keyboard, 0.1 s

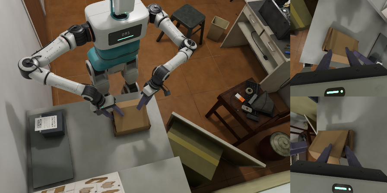R -19 1181 529, 52 85 -5, -85 51 -15, 55. L 121 1127 578, -27 94 -22, -62 -35 -70, 55. Base. Camera 2144, 11 87 49, 99 -12 0

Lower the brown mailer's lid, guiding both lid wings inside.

R> x1 L> a6 r2 s1 i4 q8 l1
